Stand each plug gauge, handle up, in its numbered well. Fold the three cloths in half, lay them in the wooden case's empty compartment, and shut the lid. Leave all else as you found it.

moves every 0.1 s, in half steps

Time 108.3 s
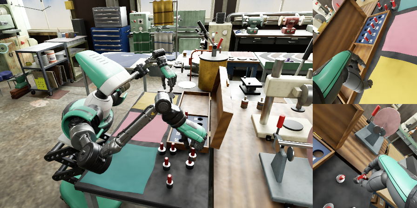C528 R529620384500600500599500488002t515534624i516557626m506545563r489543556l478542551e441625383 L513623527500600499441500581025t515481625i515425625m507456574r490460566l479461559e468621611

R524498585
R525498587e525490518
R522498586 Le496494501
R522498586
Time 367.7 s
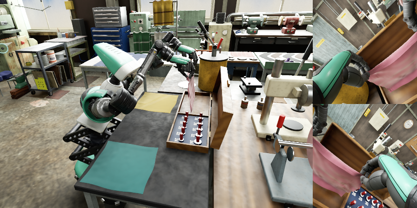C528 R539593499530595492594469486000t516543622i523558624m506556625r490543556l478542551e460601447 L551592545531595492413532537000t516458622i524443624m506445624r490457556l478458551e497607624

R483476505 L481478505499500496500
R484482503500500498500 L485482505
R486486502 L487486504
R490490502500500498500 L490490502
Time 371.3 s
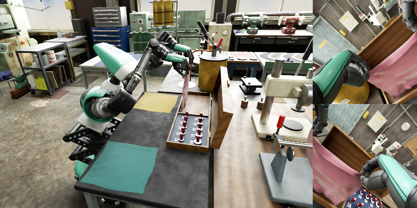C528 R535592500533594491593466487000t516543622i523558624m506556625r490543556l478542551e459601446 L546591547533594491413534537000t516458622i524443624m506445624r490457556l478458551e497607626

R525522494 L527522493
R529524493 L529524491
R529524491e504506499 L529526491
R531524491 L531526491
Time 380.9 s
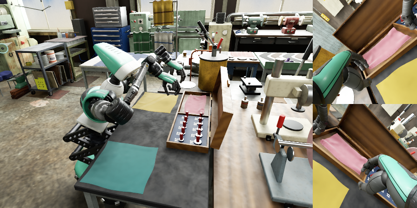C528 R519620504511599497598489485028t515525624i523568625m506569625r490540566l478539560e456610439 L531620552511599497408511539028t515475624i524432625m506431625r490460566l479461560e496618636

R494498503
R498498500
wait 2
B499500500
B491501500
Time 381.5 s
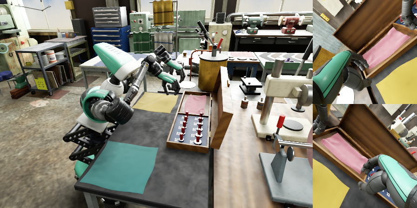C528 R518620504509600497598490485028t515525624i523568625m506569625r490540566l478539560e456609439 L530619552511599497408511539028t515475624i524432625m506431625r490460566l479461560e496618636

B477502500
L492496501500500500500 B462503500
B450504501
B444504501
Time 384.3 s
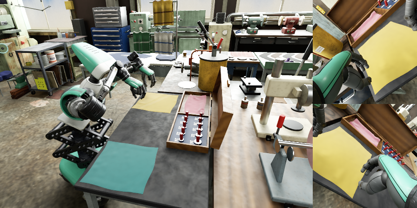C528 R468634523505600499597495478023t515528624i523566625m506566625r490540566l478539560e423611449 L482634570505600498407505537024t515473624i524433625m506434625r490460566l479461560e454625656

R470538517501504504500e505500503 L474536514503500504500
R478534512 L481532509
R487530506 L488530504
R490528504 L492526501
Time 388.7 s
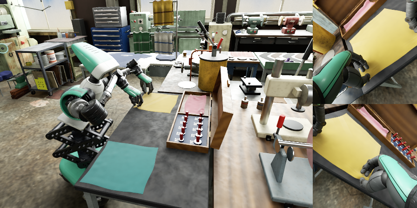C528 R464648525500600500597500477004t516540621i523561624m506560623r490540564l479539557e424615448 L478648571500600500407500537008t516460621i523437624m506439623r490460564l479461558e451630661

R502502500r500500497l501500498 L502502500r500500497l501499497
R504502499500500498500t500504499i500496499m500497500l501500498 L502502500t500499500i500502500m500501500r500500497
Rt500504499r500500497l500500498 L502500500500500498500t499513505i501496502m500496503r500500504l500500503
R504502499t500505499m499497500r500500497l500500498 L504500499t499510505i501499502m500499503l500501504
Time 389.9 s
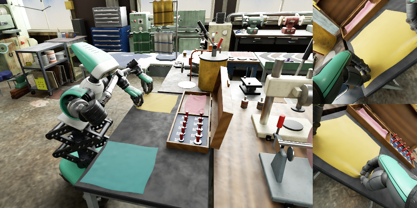C528 R466648525501600500597499477000t516543621i523558624m506556624r490541556l478541551e424616448 L479647571502600499407502537001t516465625i524448626m506449625r490460566l479461560e451630660

R502504500500500500500i499494498 L504504497t500496499i500505499m500503500
Rm500496498r500502499 Lt500489497i499503498m500502498r500500499l500500499
Rt501509497i499493498m499495498 Lt501482495i498505498m500504497r500500497l500500497
L502504500t502478493i498506497m499506496l501500497
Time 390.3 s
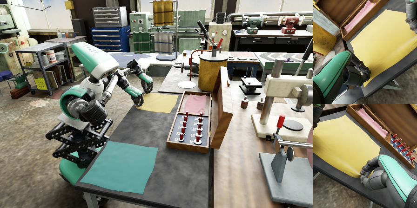C528 R466648525502600500597498477000t516543622i523558625m506556624r490543556l478542551e425616448 L480647571502600499407502537000t515461624i523454624m506452624r490460564l478461558e452630660

L502500500500500500500t502481493r500500497l501499497
L502494500t502482493i498505497m499506497r500500497l501499497
Rm500494498 L502490500i498505498l500500498
L496490501500500498500t502491496i500499500m500499499r500500499l501500500
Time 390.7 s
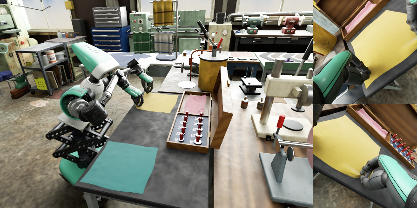C528 R466648525502600500597498477000t516543622i523558625m506555624r490543556l478542551e425616448 L480646571502600499407502537000t514459624i523454624m505453624r490460561l479460555e452630660

Ri499492498 L492492501t501505499i502487501m501487501r500500502l501501502
L490496504t501515501i501480502m501483502r500499504l500501504
R500506498i499492497 L492498503t500516501i501481501m501484501l500500504
Rt501510496i499492497 Lt500512501i500487500m500488501r500500502
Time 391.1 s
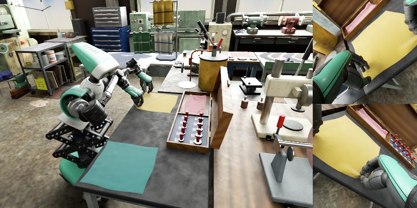C528 R466648525502600500597498477000t516543622i523558625m506555624r490543556l478542551e425616448 L478645571502600499407503537023t515473624i524434626m506435625r490459565l479461559e451630661

Lr500500502
Lr500500501
Lm500499500
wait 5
L500500498
hold
hold
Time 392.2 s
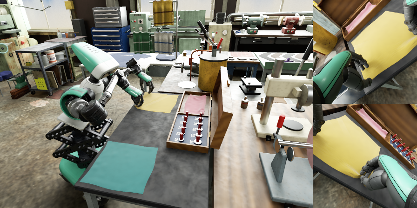C528 R466648525502600500597498477000t516543622i524558625m506555624r490543556l478542551e424616448 L478645571502600499407503537030t515476624i524431626m506431625r490460566l479461559e451630660

hold
L498504502
L497506505
L497508507
L499508504
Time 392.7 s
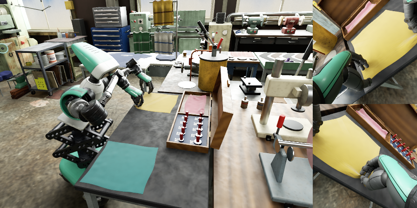C528 R466648525502600500597498477000t516543622i524558625m506555624r490543556l478542551e424616448 L478647572502600499407503537030t515476624i524431626m506431625r490460566l479461559e450630662

L500506502
L500502500
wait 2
L500502500
hold
L500504500
L500506500
hold
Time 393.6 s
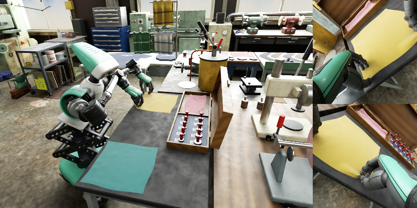C528 R466648525502600500597498477000t516543622i524558625m506555624r490543556l478542551e424616448 L478647572503600499407503537030t515475624i524431626m506430625r490460566l479461559e450631662

L500506500500500500500
Lm500501500
hold
L500504500
Lt500501501
Li500500499
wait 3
L502504498500500502500i500500501
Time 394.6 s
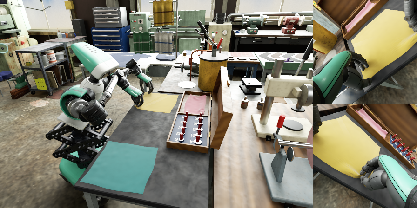C528 R466648525502600500597498477000t516543622i524558625m506555624r490543556l478542551e424616448 L477647572502600499407503537029t515475625i524431625m506431625r490460566l479461559e450631662

hold
hold
L500506500t500499500i500502500m500501500
L502504500
L504504497t500497499
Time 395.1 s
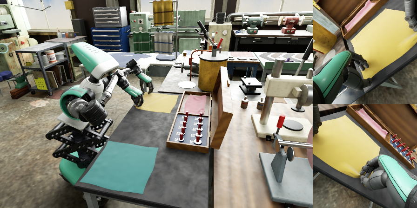C528 R466648525502600500597498477000t516543622i524558625m506555624r490543556l478542551e424616448 L478647572502600499407502537029t515476625i524432626m506432625r490460566l479461559e450631662

L506506497t501491498i499504499m500503499r500500499l500500499
Lt501485496i499506498m500505498r500500497l500500497
L506504497t502480495i499508498m500507498
Lr500500497
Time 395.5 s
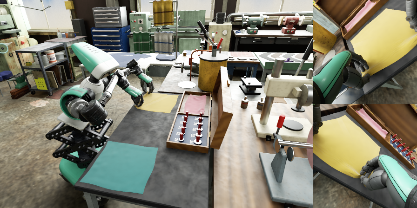C528 R466648525502600500597498477000t516543622i524558625m506555624r490543556l478542551e424616448 L479648572502600499407502537008t516460621i523438624m506438623r490460563l479460557e450631662

L504502497m500504499r500500497l501499498
L504504497t500496499i500505499m500503499l501499498
L504504497500500498500t500497499r500500497l501499498
L504504499t500496499i500504499m500503499r500500497l500500498
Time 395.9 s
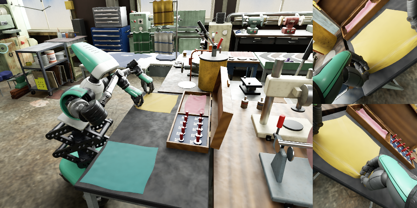C528 R466648525502600500597498477000t516543622i524558625m506555624r490543556l478542551e424616448 L480648572503600499407503537000t517456620i523441623m506442622r490460560l479459554e451631661

L504504497i499504499m500502500l500500498
L504504497t500496499m500502500r500499497l500500498
L504504497t500496499i499504499m500502500l500499498
L506506499t500495499m500502500
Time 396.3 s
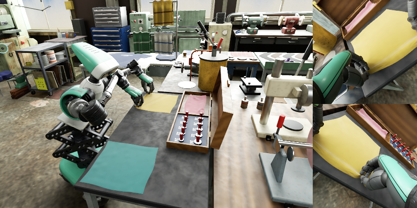C528 R466648525502600500597498477000t516544622i524558625m506555624r490543556l478542551e424616448 L480648571503600499407503537000t516456620i523442623m506443622r491459557l479459552e451631661

L506506499i500504500r499499499
L506504499m500502500
L506506499t500494498i500504499m500503499r499499499
L506506499t500493498i499505499r500498499
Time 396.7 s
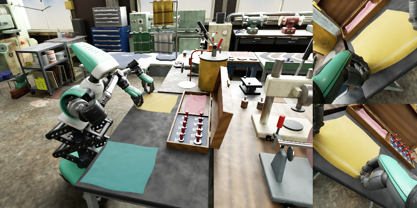C528 R466648525502600500597498477000t516544622i524558625m506555624r490543556l478542551e424616448 L481648571503600498407503537000t517457621i523444624m506444623r490458556l478459551e451631661

Lm500503499
Lt500492497
L504506499t500491497
Li500505498m500503499
hold
Lm499504499
R500502500 L502504500
R500496500 L502498500
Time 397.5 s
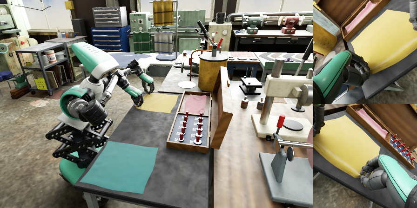C528 R466648525502600500597498477000t516544622i524557625m506555624r490543556l478542551e425616448 L481648571503600499407503537000t517457622i524444624m506445623r490457556l478459551e451631661

R502488500 L502490500
R502476500500500498500m500494497 L502478500500500498500
R502468500 L500468498499500496500i498506498
R504464499497500494500 L502466498499500494500
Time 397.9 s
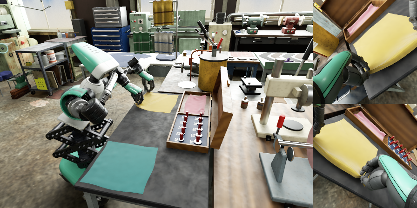C528 R467642524503600499597497476000t515544622i524557625m506555624r490543556l478542551e425614449 L481643571504600498407505537000t517456622i523443624m505446623r490457556l478459551e452630660

R508466499497500494500 L508466497497500494500
R512468498499500492500 L514468498497500494500t500491496
R515470495499500492500 L516470497497500494500
R515472495499500494500 L515472495497500492500t500491497
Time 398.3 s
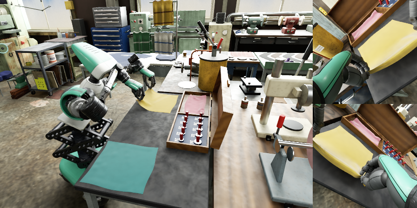C528 R470636524508600498597492477000t515544622i524557625m506555624r490543556l478542551e424612450 L484636570509600496407509537000t516456622i523443624m505446623r490457556l478459551e453628658

R513478496499500496500 L513478496
R510486496499500496500 L510486496499500496500i499507498
R506492497 L506492497t500491496m500504498
Lt500490496
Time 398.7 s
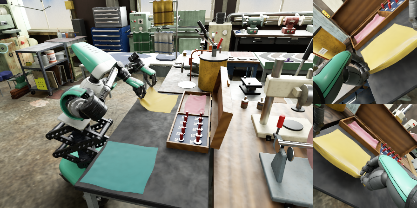C528 R472633523510599498597490477000t515544622i524557625m506555624r490543556l478542551e424611450 L486633569511599496408512537000t517456622i523443625m505445624r490457556l478459551e454627657

Li499508497
hold
hold
hold
R500500500
R500502500
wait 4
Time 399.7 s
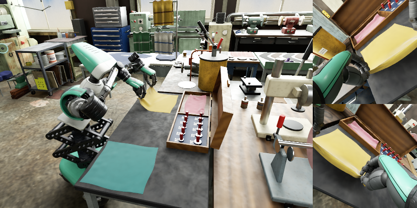C528 R472633523510599498597490477000t515544622i524557625m506555624r490543556l478542551e424611450 L486633569511599496408512537000t517456622i523443625m505445624r490457556l478459551e454627657

R504494497t501509497 L502494500
R508488497500500498500 L506488497500500498500t500491496
R511482494499498496500 L509482494
R515476493497498496500e493490497 L513476492499500496500i499507498
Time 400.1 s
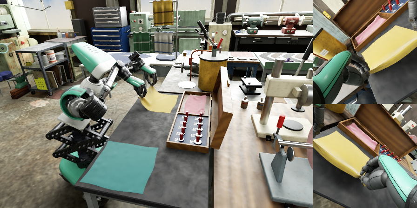C528 R474630522512599497597488478000t515544622i524557625m506555624r490543556l478542551e424611450 L488630568512599496408513537000t517456622i523443625m505446624r490457556l478459551e455626656

R521468490497498496500 L517468491499500494500t500491497
R522462488499498494500 L520460489499500494500e508478485
R526454488499498492500 L524454488499500494500
R530448485497498492500 L526448486499500492500
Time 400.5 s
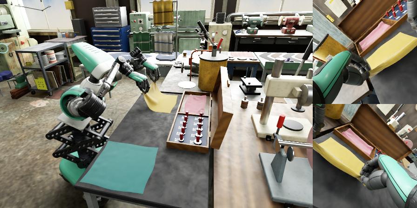C528 R479622519516599496596484479000t515544622i524557625m506555624r490543556l478542551e423608450 L493622566516599495408517537000t517456622i524443625m505446623r490457556l478459551e457622652

R530446485497498492500 L526448486497500492500
R528446485496498490500 L524446486497500492500
R526444486496496490500 L524444486499500492500
R526444488499496492500 L522444488498502490500
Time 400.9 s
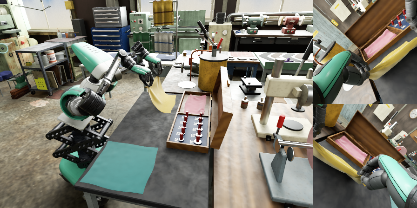C528 R486610516521598494596478482000t515544622i524556625m506555624r490543556l478542551e423605452 L499610563521597494410522536000t517456622i524443625m505446623r490457556l478459551e459617646

R526444488499498492500e497482509 L522444488498502490500
R524444488497498492500e496478511 L522444488499500492500
R522442488497498492500 L520442489499500492500
R522442488497498492500 L518444489499500492500e498470478
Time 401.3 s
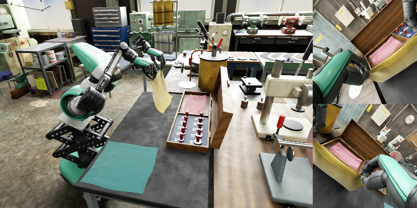C528 R491598513526596492595473484000t515544622i524556625m506555624r490543556l478542551e423601454 L503598560527596492411528537000t517456622i524443625m505446623r490457556l478459551e460612640

R520442489497498492500 L519444491497500494500
R519446491499498492500 L517448491497500494500
R515452491499498492500 L513454494499500494500
R513460494499498494500 L511460494499500494500
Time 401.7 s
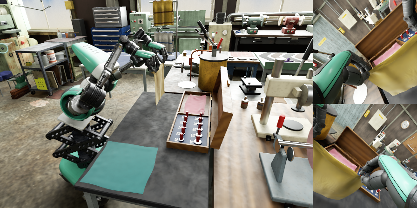C528 R495587511531595491594468486000t515544622i524556625m506555624r490543556l478542551e423598457 L507587558530595491412531537000t517456622i524443625m505446623r490457556l478459551e460606635

R510466496497498496500 L509466494499500494500
R508472497497500496500 L508472497
R506480497499500496500 L504482497
R504488497 L502488498500500498500
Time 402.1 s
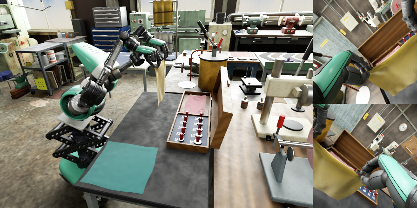C528 R497582510533594491593466487000t515544622i523556625m506555624r490543556l478542551e424596460 L508582557532594491413533537000t517456622i524443625m505446623r490457556l478459551e460603632

R502494498
hold
hold
hold
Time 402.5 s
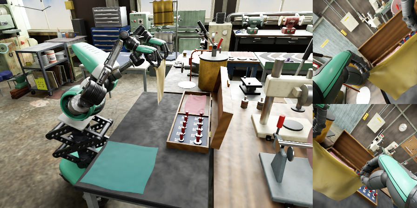C528 R497581510533594491593466487000t515544622i523556625m506555624r490543556l478542551e424596460 L508582557533594491413534537000t517456622i524443625m505446623r490457556l478459551e460603632

hold
hold
hold
B501500500
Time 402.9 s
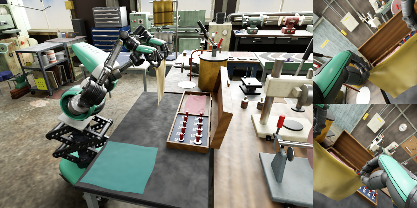C528 R497581510533594491593466487000t515544622i523556625m506555624r490543556l478542551e424596460 L508582557533594491413534537000t517456622i524443625m505446623r490457556l478459551e460603632

B505500500
B510499500
B516499500
B522498500
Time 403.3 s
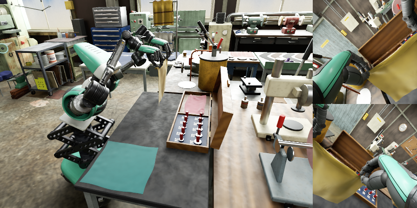C528 R502581509533594491593466487000t515544622i523556625m506555624r490543556l478542551e428596459 L513582556533594491413534537000t517456622i524443625m505446623r490457556l478459551e463603631

R502500500 B526498499
B529498500
L500498500 B531498500
B532497500
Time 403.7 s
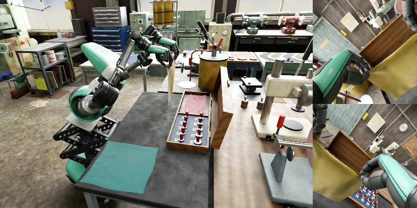C528 R513581507533594491593466486000t515544622i523556625m506555624r490543556l478542551e439596456 L524582553533594491413534537000t517456622i524443625m505446623r490457556l478459551e475603628

B533497499
B532497499
B530498500
B526498500
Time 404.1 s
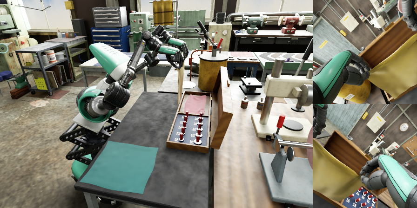C528 R528581502533594491593466486000t515544622i523556625m506555624r490543556l478542551e453596452 L539582549533594491413534537000t517456622i524443625m505446623r490457556l478459551e489603625

B523498500
B518498500
B513499500
B506500500
